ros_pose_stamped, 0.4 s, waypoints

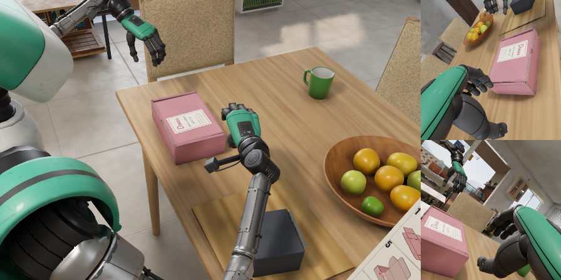R 565 -11 917, 31 63 -71, 31 64 70, 46, tips 15 16 124, 21 77 125, 4 77 125, -12 78 122, -27 80 109. L 574 398 920, 6 -16 -98, -32 93 -17, 66, tips 15 -6 124, 21 -87 125, 4 -87 126, -13 -87 122, -27 -86 110. Base. Camera 3 -617 1591, 48 58 -65, 78 -62 3
right_pose: {position: {x: 0.5651, y: -0.0107, z: 0.9172}, orientation: {x: 0.206, y: 0.901, z: 0.372, w: 0.085}}
right_gripper: {position: 0.0459}
right_thumb: {thumb_x: 0.0146, thumb_y: 0.0164, thumb_z: 0.1241}
right_index: {index_x: 0.0207, index_y: 0.0772, index_z: 0.1251}
right_middle: {middle_x: 0.0040, middle_y: 0.0775, middle_z: 0.1251}
right_ring: {ring_x: -0.0122, ring_y: 0.0781, ring_z: 0.1219}
right_little: {little_x: -0.0275, little_y: 0.0798, little_z: 0.1094}
left_pose: {position: {x: 0.5742, y: 0.3982, z: 0.9204}, orientation: {x: -0.165, y: 0.982, z: -0.086, w: 0.017}}
left_gripper: {position: 0.0661}
left_thumb: {thumb_x: 0.0152, thumb_y: -0.0064, thumb_z: 0.1243}
left_index: {index_x: 0.0210, index_y: -0.0874, index_z: 0.1251}
left_middle: {middle_x: 0.0039, middle_y: -0.0875, middle_z: 0.1255}
left_ring: {ring_x: -0.0129, ring_y: -0.0874, ring_z: 0.1220}
left_little: {little_x: -0.0266, little_y: -0.0862, little_z: 0.1100}
base: {forward: 0.0000, left: 0.0000, turn_left: 0.000}

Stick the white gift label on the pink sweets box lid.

finished: true
